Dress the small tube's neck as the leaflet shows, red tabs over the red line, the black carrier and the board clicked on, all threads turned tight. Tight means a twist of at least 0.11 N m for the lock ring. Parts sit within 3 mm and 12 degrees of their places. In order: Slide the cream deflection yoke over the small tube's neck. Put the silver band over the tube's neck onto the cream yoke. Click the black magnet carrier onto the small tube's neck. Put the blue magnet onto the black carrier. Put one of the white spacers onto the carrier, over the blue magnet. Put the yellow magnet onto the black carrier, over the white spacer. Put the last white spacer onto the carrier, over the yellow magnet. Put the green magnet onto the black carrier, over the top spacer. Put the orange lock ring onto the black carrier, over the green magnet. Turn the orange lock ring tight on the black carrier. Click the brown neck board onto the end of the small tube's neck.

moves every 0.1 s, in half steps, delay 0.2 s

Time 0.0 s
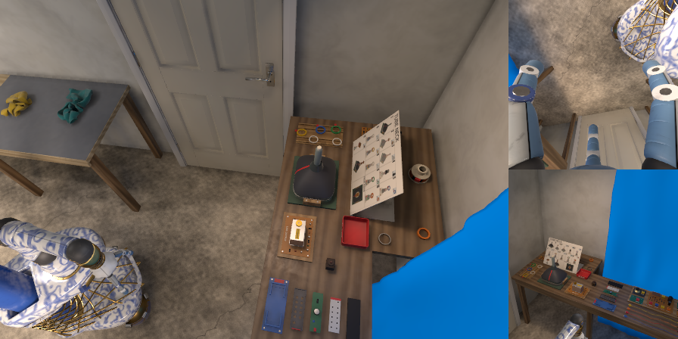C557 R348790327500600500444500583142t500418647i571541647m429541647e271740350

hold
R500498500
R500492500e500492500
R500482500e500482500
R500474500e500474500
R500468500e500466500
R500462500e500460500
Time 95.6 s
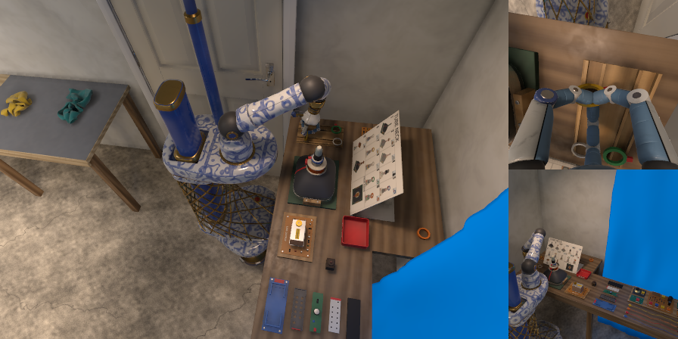C557 R541831511477597487551523583002t500493632i505503633m488507631e535712466

R506502499504506498500t500499499i501500498m503499500
R505502498502508495500t500495500i506503499m501500501
R505504498504508494500i505503500m502499502
R506506495504506494500t500493501i507505500m499501501
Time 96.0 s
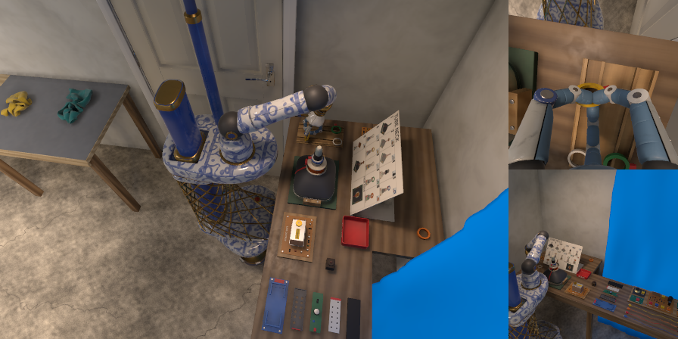C557 R543831511468594491550524583003t500492632i506503633m488507631e538717462

R506508495504506494500
R506510495504508494500t500492500i507505500m496503500
R504510494504508494500t500498500i502502500m498501500e500500487
R503512492504506494500t500496500i504502500m495503500
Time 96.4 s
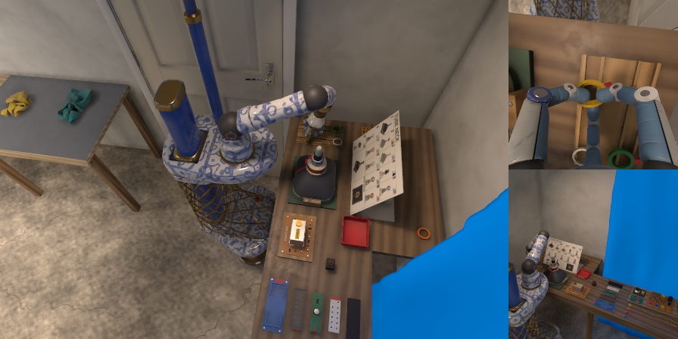C557 R544833510472596495555520581013t500485633i513507632m488507633e537716460

R502512495504506494500i501501500m497501500
R500512496504508494500t500495500i504502500m495503500
R500512496505508496500t500498500i502501500m498501500
R499512498505506496500t500495500i505503500m495503500
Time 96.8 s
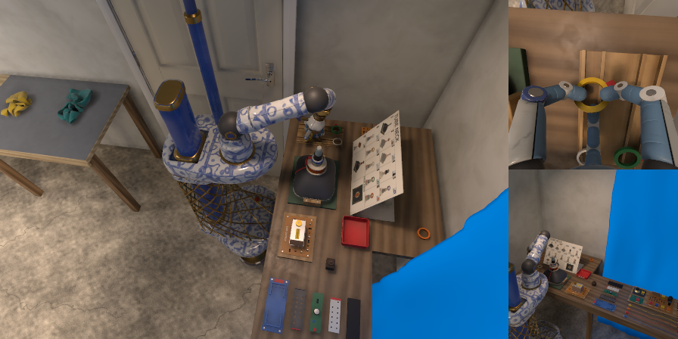C557 R545835509476597499560515578023t500481633i517510632m484510633e537716458

R498512501505506496500t500499500i502501500m498501500
R498508501503504497500t500494500i505503500m495503500
R502506499t500498500i502501501m499501500
R504506498t500492500i506504500m494503499
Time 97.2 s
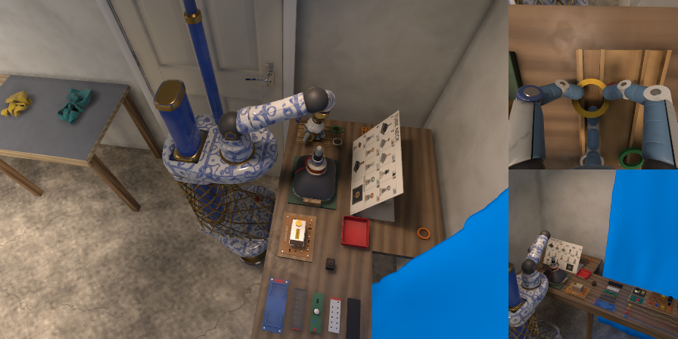C557 R545838509480598504565511575032t500476633i520512632m479512633e537716457

R505504498t500496501i503502501m498501499
R507500497t500490502i508505502m493504500
R508496498t500495501i505503501m498502499
R506494499t500491504i509506505m493504503
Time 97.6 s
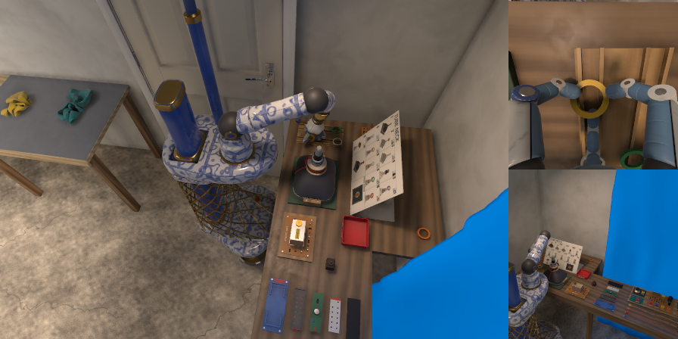C557 R546839508480598504565510575041t500472632i524514632m474515633e537716457

R504490498t500496504i504503504m497502504
R502482499t500498504i502501503
R498476501501496497500i499499501
R498480501502482495500
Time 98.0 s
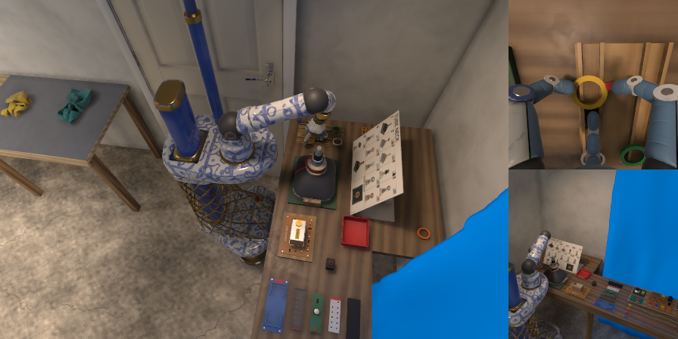C557 R547838508480598504565510575058t500463636i532519636m468518635e537716456

R498486501504470494500
R498490501505458491500
R498490501506450489500
R498492501506448489500e497492493
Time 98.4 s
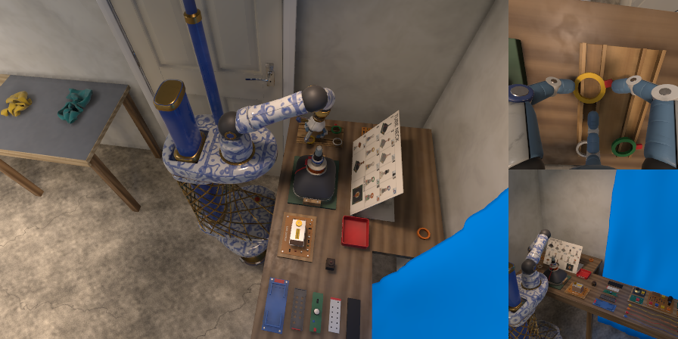C557 R547834508483598503556507583057t500464638i532518637m468518637e536712456

R497494499506448489500e497494493
R497494499504446489500
R498494501501446488500
R498496501501448488500
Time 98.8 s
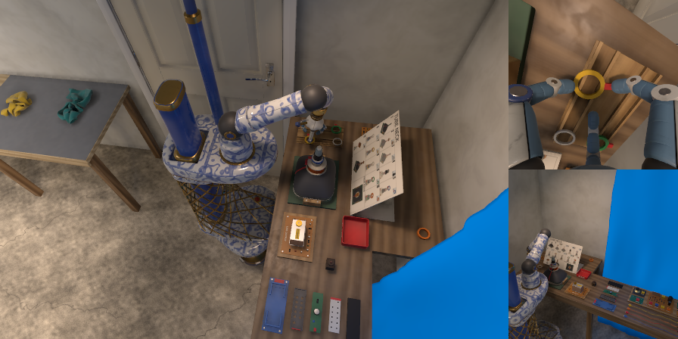C557 R547832508490599502521500598057t500464638i531518637m468518637e535710455

R497496499499450489500
R497496499498460492500
R498498501499472494500e500500500
R498500501501484497500
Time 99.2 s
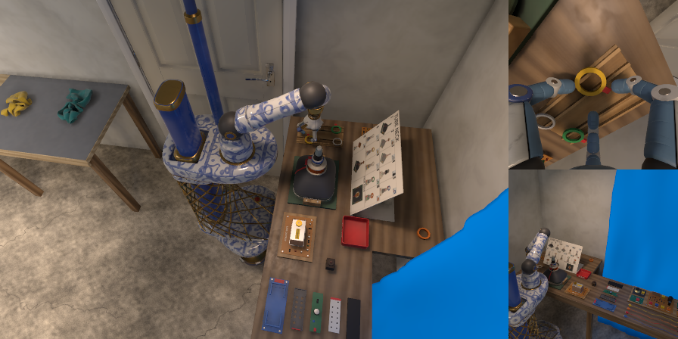C557 R547831508497600500481499598057t500464638i531518637m468518637e534708456

hold
hold
R500486500500520500500
R499472498500542500500
